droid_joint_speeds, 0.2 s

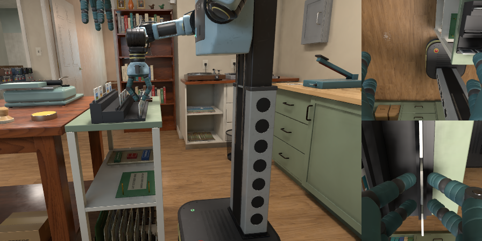R joints 83 14 -98 105 -99 82 92, 361 26 876, -1 0 -100, -100 1 1, 12, tips 19 -14 131, 19 14 131, -19 15 131, -19 -14 131. L joints 121 60 -100 105 -71 103 -44, 438 270 1114, 0 0 -100, 0 -100 0, 112, tips 19 66 131, 19 -66 131, -19 -66 131, -19 66 131. Torso joints 695. Base. Camera 293 964 1005, -9 -97 -24, -99 10 -2

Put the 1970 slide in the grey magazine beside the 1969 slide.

[-0.09, -0.02, -0.08, -0.06, -0.10, -0.08, -0.01, 0.96, 0.000, 0.007, 0.000, 0.000, -0.009, 0.000, 0.000, -0.009, 0.000, 0.000, 0.007, 0.000, 0.00, 0.00, 0.00, 0.00, 0.00, 0.00, 0.00, 0.00, 0.000, 0.000, 0.000, 0.000, 0.000, 0.000, 0.000, 0.000, 0.000, 0.000, 0.000, 0.000, 0.000, 0.000, 0.000, 0.00]
